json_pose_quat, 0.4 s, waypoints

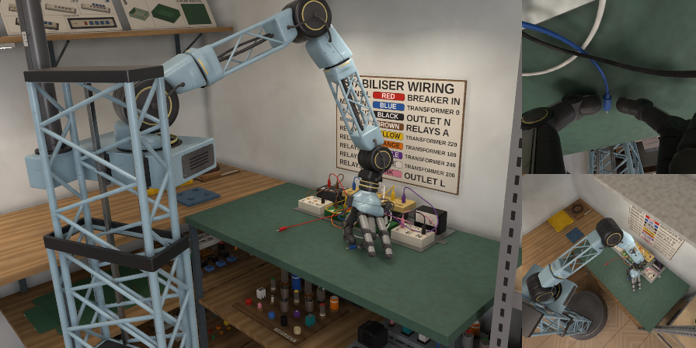R 473 -409 848, -30 12 -94, -65 -75 11, 19, tips 0 -22 158, 30 125 157, 0 20 160, -30 125 157. Camera -857 -792 1505, 85 45 -29, 45 -89 -5
{"arm": {"position": [0.473, -0.409, 0.848], "rotation": [0.003, -0.920, 0.354, 0.167], "gripper": 0.019, "thumb": [0.000, -0.022, 0.158], "index": [0.030, 0.125, 0.157], "middle": [0.000, 0.020, 0.160], "ring": [-0.030, 0.125, 0.157]}}

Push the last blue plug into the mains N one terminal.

{"arm": {"gripper": 0.008, "thumb": [0.000, -0.018, 0.158], "index": [0.030, 0.125, 0.156], "middle": [0.000, 0.012, 0.160]}}
